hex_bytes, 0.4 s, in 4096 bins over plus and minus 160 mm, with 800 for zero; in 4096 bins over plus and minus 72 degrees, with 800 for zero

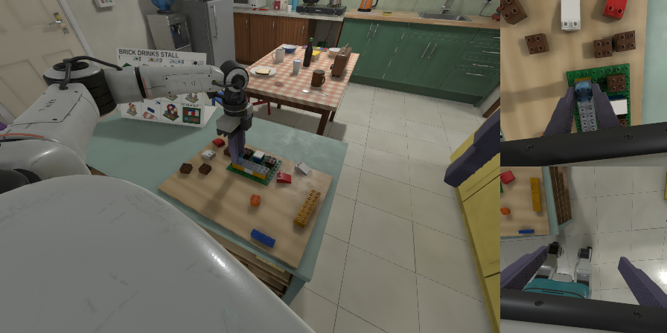R 256 137 84, 0 100 0, 75 0 -66, 128. L -41 443 489, 0 100 0, 47 0 88, 30. Base. Head 41 45. Camera 508, 0 71 70, 100 0 0

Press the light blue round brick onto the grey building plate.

8008008008008008000007F97FE88E800800800D83800800800800800
